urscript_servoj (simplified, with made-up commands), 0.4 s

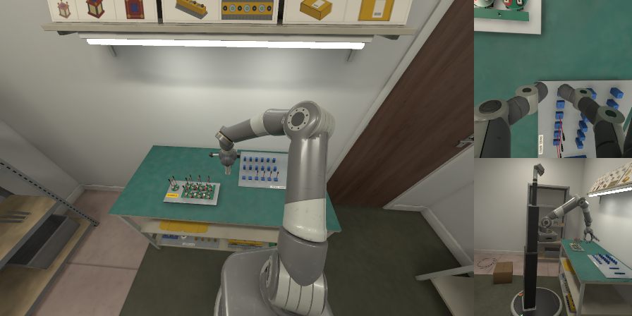R joints 22 47 47 101 -67 56 46, 643 117 165, 14 -3 -99, 97 -19 14, 14, tips 0 -20 176, 30 122 159, 0 18 178, -30 125 157. Torso joints 825. Base. Head -7 46. Camera 20 147 896, 69 -9 -72, -12 -99 0
servoj([0.3820, 0.8167, 0.8255, 1.7557, -1.1623, 0.9784, 0.8024])
rq_move(232)
set_thumb([0.000, -0.020, 0.176])
set_index([0.030, 0.122, 0.159])
set_middle([0.000, 0.018, 0.178])
set_ring([-0.030, 0.125, 0.157])
set_torso([0.825])
set_base([0.000, 0.000, 0.0000])
set_head([-0.1234, 0.7991])

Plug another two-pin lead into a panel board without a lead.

servoj([0.5512, 0.8156, 0.8098, 1.7999, -1.1636, 0.9015, 0.6894])
set_thumb([0.000, -0.019, 0.176])
set_index([0.030, 0.126, 0.156])
set_base([0.000, 0.000, 0.0004])
